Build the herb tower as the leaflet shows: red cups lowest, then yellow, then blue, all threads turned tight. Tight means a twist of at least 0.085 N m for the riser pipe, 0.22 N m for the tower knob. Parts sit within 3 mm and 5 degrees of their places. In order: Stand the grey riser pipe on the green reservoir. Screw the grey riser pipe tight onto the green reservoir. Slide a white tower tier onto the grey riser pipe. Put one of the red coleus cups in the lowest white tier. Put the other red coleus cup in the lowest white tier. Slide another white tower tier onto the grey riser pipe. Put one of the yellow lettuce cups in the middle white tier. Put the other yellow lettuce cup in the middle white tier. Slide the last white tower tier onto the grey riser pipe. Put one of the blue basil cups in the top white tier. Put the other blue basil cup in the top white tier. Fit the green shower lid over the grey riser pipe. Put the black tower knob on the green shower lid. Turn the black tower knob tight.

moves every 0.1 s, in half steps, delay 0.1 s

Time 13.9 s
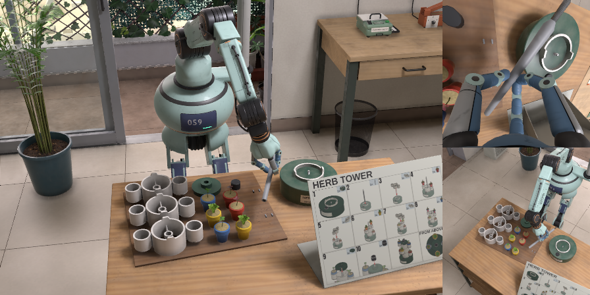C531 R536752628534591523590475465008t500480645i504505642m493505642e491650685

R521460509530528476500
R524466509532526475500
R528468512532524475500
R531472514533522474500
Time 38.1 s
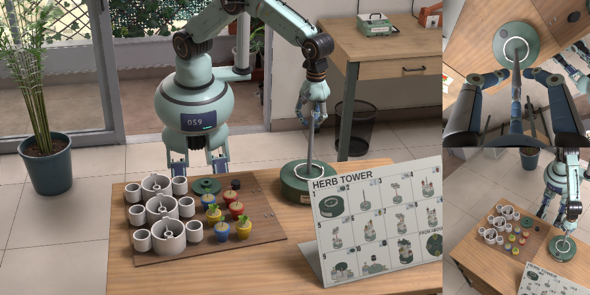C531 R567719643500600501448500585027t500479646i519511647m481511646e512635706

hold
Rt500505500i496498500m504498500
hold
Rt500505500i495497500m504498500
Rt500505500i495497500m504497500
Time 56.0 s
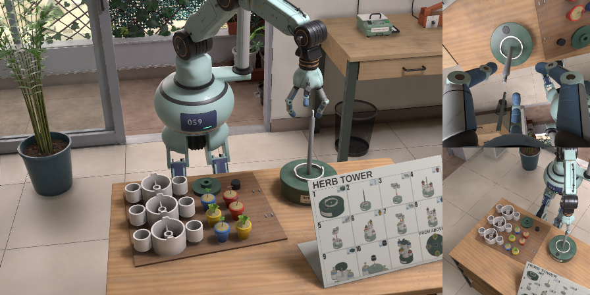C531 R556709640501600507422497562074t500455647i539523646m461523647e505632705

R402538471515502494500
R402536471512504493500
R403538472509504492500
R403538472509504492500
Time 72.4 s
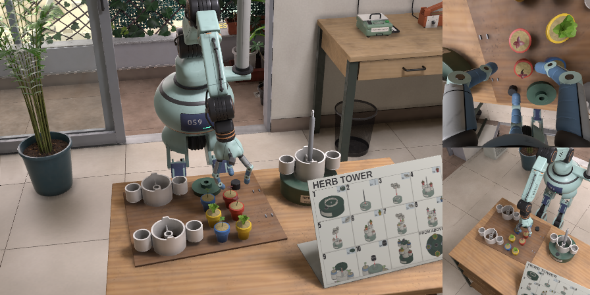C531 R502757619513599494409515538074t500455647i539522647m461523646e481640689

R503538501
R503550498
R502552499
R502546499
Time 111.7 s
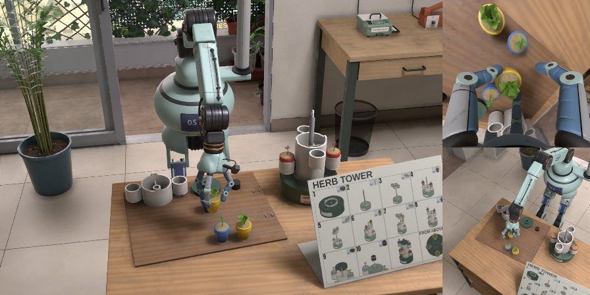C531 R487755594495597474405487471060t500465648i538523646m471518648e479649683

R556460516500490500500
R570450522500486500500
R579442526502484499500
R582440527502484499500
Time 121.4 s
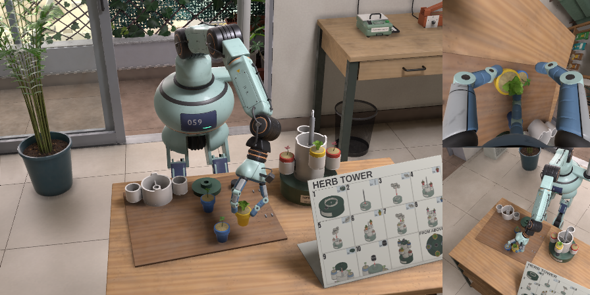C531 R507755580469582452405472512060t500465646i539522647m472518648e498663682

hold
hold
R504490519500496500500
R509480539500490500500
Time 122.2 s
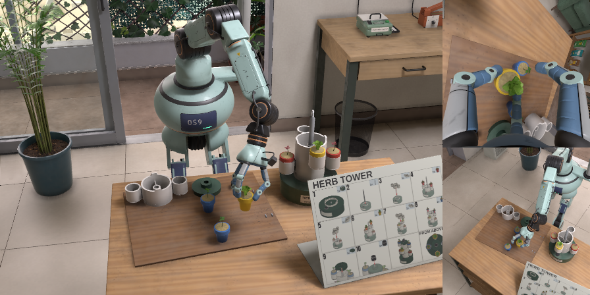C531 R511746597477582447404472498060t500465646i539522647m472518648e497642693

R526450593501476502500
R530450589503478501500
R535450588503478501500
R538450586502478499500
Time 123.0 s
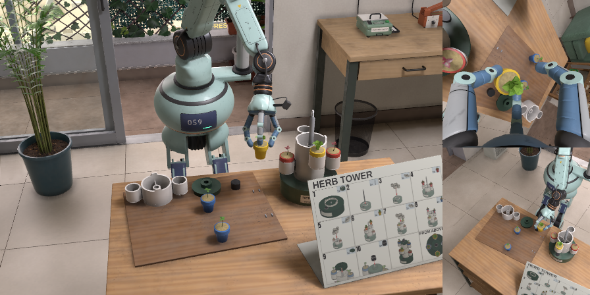C531 R527726632495581442410471467060t500465646i539522647m472518648e492615722

R569462571502476499500
R574470568502476499500
R581480564500476500500
R588490560500474500500
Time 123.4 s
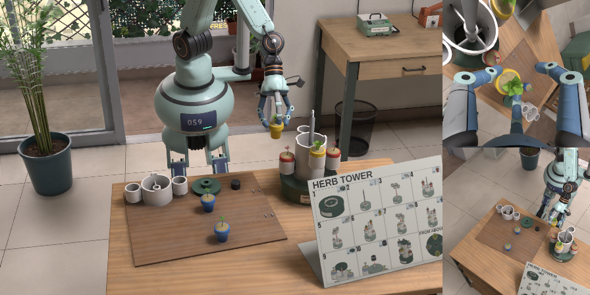C531 R543718647506582443418471451060t500465646i539522647m472518648e492611730

R587500551502476499500
R582506543502478499500
R564508530502484499500
R540506518502490499500
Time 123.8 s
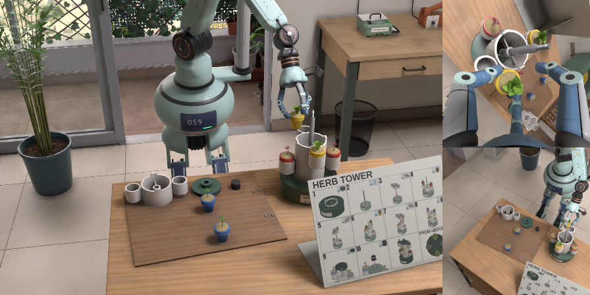C531 R562718658515582445428471437060t500465646i539522647m472518648e497612732

R521504509500494500500
R506502503
hold
R500500500
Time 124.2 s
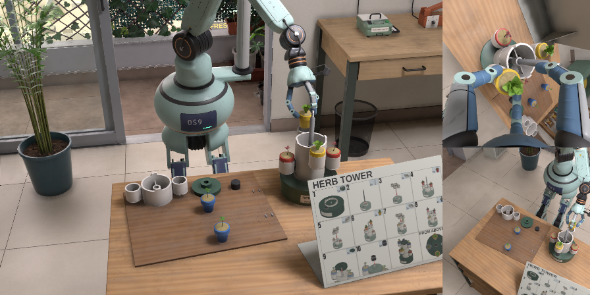C531 R565719660517582445430471435060t500465646i539522647m472518648e498612732

hold
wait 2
R500516500
R501534502
R501544502
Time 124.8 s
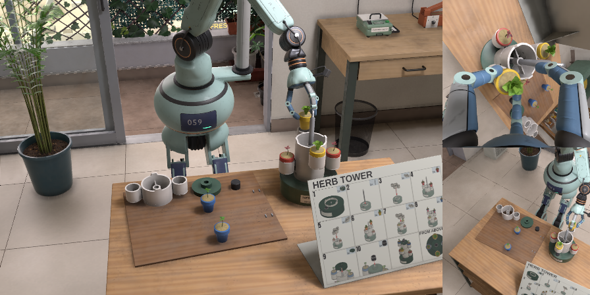C531 R565722660517582445430471435060t500465646i539522647m472518648e500614730

R500544500
R498538501
R498526501
R500512500
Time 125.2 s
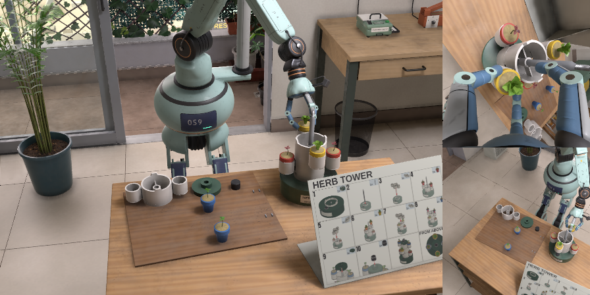C531 R565731660517582445430471435060t500465646i539522647m472518648e504616727

hold
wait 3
Rt500499500m501498500
Rt500499500m501500500
Rt500498500i502501500m498501500
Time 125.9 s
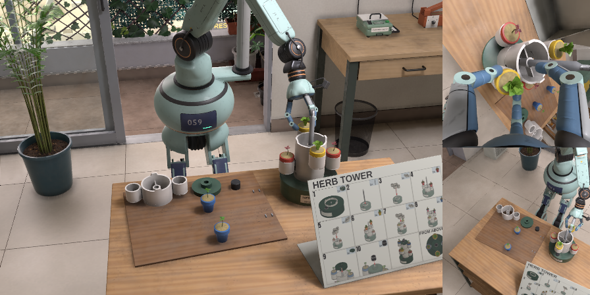C531 R565731660517582445430471435061t500464646i539522647m471519648e504617727

Rt500496500i504502500m496502500
Rt500491500i506504500m488506499
Ri503501500m490505498
Ri498499500m494502498
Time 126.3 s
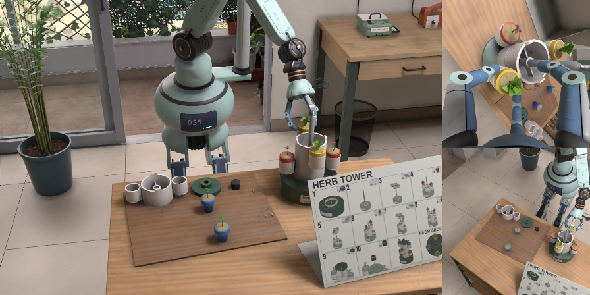C531 R565731660517582445430471435076t500457646i543525647m462523648e504617727

Ri496497500m498500499
Ri496498500m500499500
hold
R499490503
R497472506
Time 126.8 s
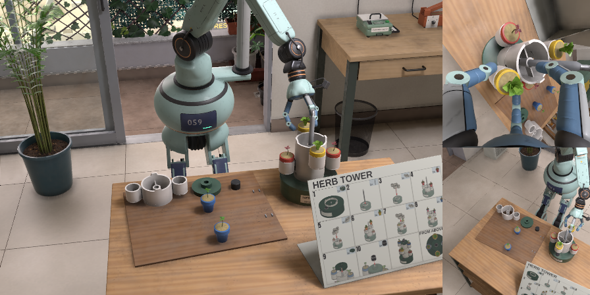C531 R565730660517582445430471435075t500455646i539523647m461523647e504616728

R488454516
R471442526504504502500
R448452530509508504500
R423478530516514507500
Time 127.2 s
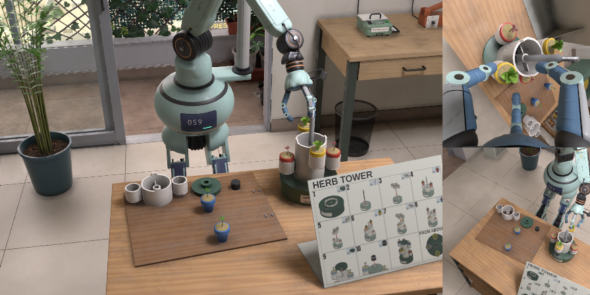C531 R561720664515583446429471436075t500455646i539523647m461523647e495610734

R407504519519520510500
R402520499521526509500
R401528481522530506500
R403530472522534506500
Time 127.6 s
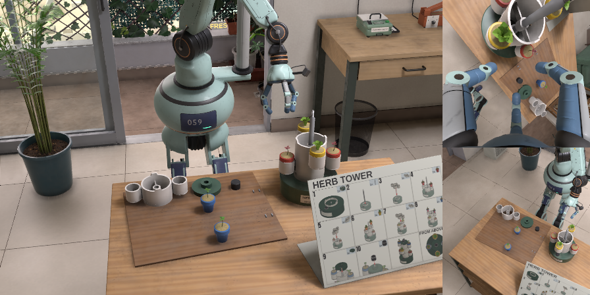C531 R540722667503590457420476444075t500455646i539523647m461523647e488608735

R404530470522534506500
R406530469523534503500
R404530470522536499500
R401530469521538497500
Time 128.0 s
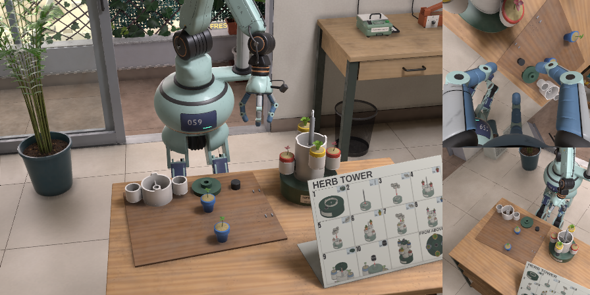C531 R516730660492597476407484466075t500455646i539523647m461523647e485610728

R403530468520538495500
R403530468519538494500
R401530469517538490500
R401530469516538488500
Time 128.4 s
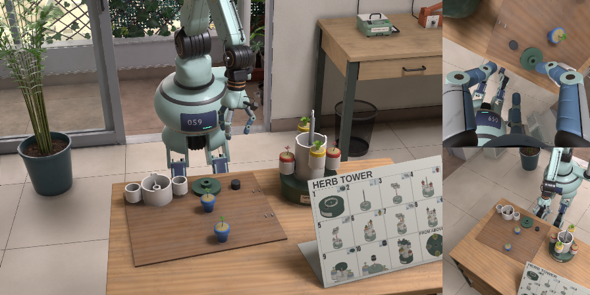C531 R495736654494600493401493492075t500455646i539523647m461523647e480614719

R400532470514538485500
R401530469512538484500
R401530469510538481500
R401532472507538480500
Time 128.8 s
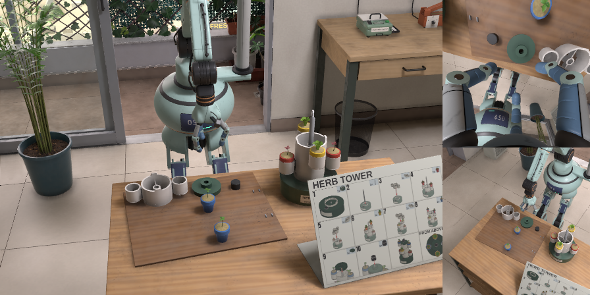C531 R474743648507600503402506521075t500455646i539523647m461523647e470619708

R399532473504536479500
R401530472501534478500
R401532472498534476500
R401532472494534478500
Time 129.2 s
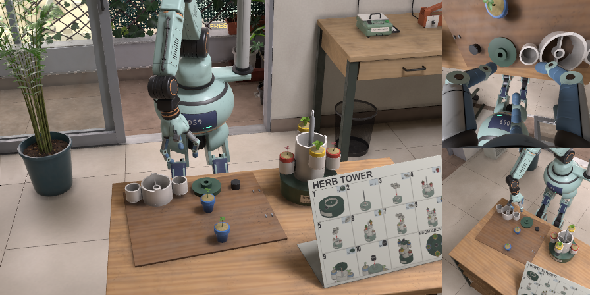C531 R455749642522597502412519543075t500455646i539523647m461523647e455627700

R401530472490532478500
R402530473488532479500
R404532474486530480500
R408530477485526481500
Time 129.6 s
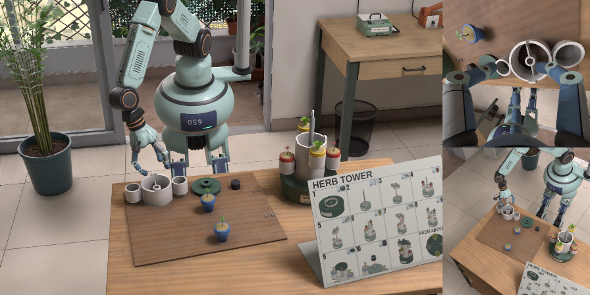C531 R434755636537592488429536561075t500455646i539523647m461523647e439637697

R425524481485522486500
R445518485488516491500
R470510492493510495500
R488504495
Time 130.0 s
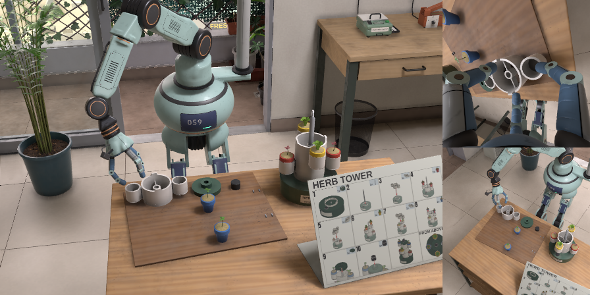C531 R420760632543586474443549566075t500455646i539523647m461523647e429643696

R497502499
hold
hold
hold
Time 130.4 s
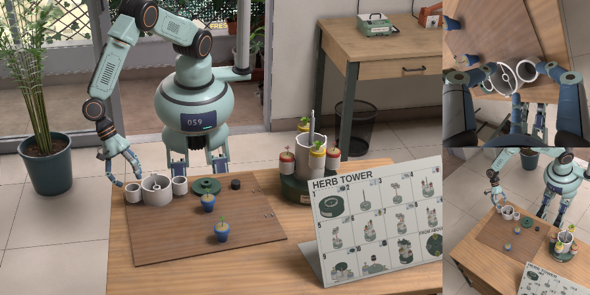C531 R419760632543586473444549566075t500455646i539523647m461523647e429643696

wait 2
R499520498
R497540495
R497554495
R497558495
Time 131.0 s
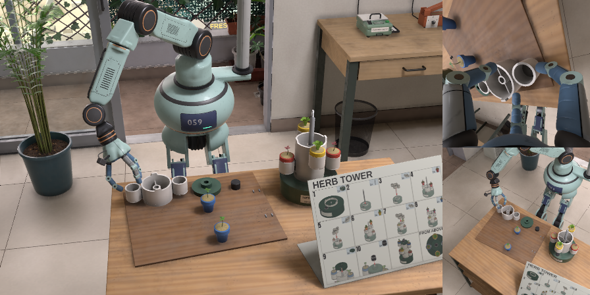C531 R418769631543586473444549566075t500455646i539523647m461523647e427648694

R499552498
R500540500
R500522500
hold
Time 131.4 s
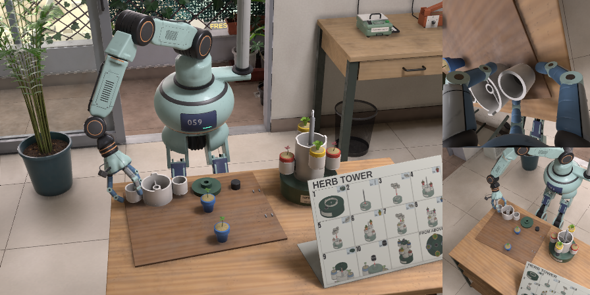C531 R418776631543586473444549566075t500455646i539523647m461523647e425655691

hold
Rt500505501i496497500m504497500
hold
Rt500505500i496497500m504497500
Rt500506500i495498500m505498500
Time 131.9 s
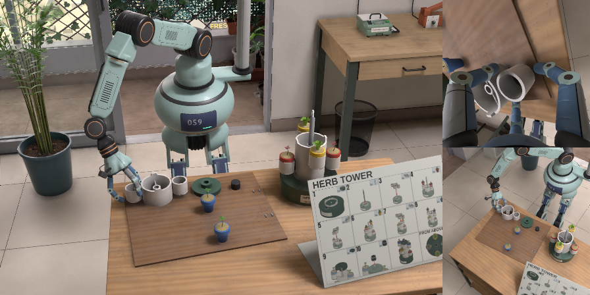C531 R418776631543586473444549566066t500460647i536520647m464520647e425655691

Rt500506500i495498500m505498500
Rt500505500i495498500m505498500
Rt500506500i495497500m505497500
Rt500506500i496497500m505497500
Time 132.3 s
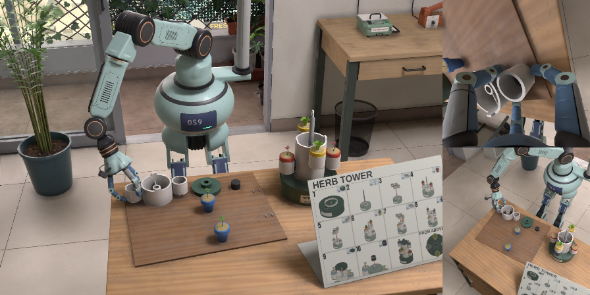C531 R418776631543586473444549566053t500467647i530518647m470518647e425655691

Rt500502499i498499499m502499499
R500502500t500509497i488493496m512493496
Rt500518493i477487490m523486490
Rt500523490i471483485m530483485
R500496500499500498500t500521491i472485486
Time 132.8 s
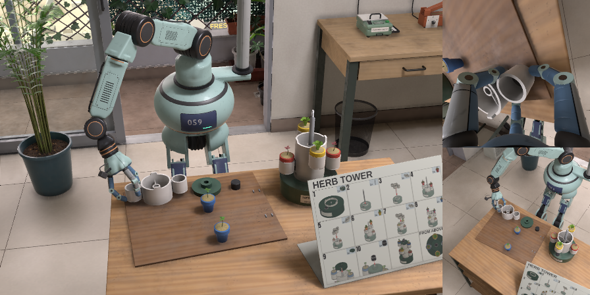C531 R418777631543586473444549566047t500471645i528515646m471516646e425655691

R500482500t500519493m530484485
R498462501t500518493i472487487
R498440501
R500428500i471488487
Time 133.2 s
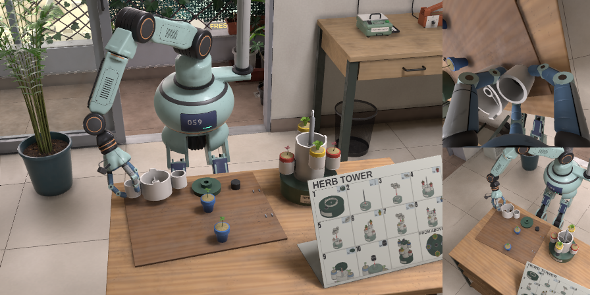C531 R418767631543586472444550566047t500472645i528515646m471517646e426649693

R501438502
R500456500
R499476498
R500492500i471489487
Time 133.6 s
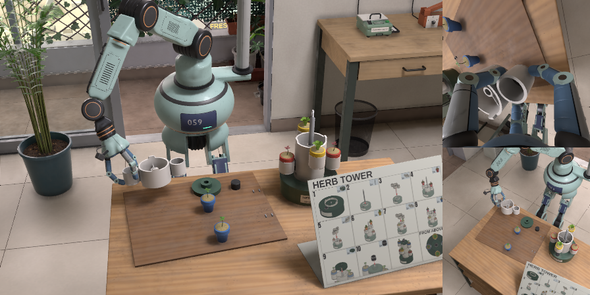C531 R418759631543586472444550566047t500472645i528515646m471517646e429643696

hold
hold
R518490503
R539478508502500499500i470490487m530484485
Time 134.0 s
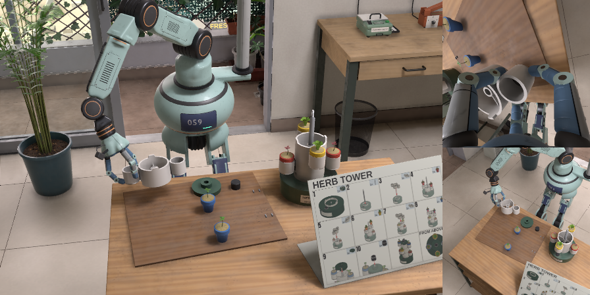C531 R421758632543586472444550566047t500472645i528515646m471517646e430642697

R564464514
R580456519503502501500
R588452521503504501500m530485486
R594450522
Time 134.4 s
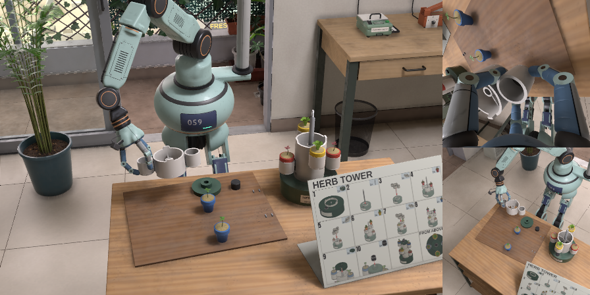C531 R438748635542587473445548568047t500472645i528516646m471517646e440631701

R594450522502502499500
R593448521504502500500
R595448521504502500500
R595448521
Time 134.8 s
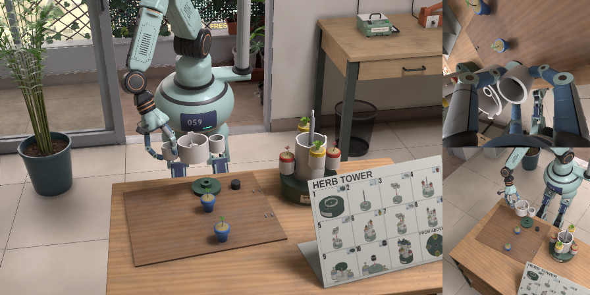C531 R459737640541587474445546570047t500472645i528516646m471517646e454619710

R595448521502502499500
R593450521502504499500t500516494i470490487m531486485
R593450521503502498500
R593448521503502498500
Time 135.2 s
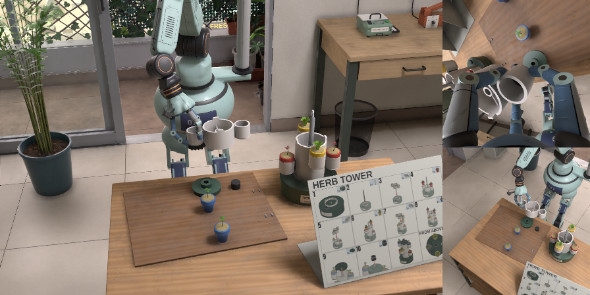C531 R479726644540588474447545572047t500472645i528516646m471517646e464611721

R594448522503502501500
R594448522503502501500
R593448521
R593450521503502498500i469491486
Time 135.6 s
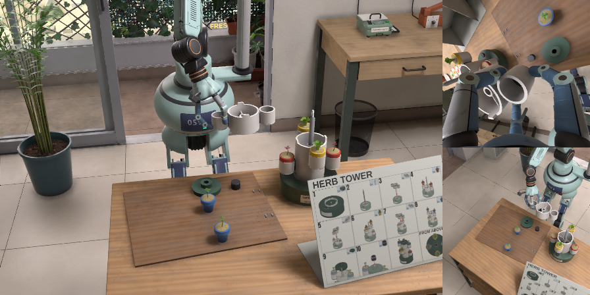C531 R497716648538589474447544573047t500472645i528516646m471517646e471607732

R594448520503504498500
R594448520
R594448522502502499500
R591450522502502499500
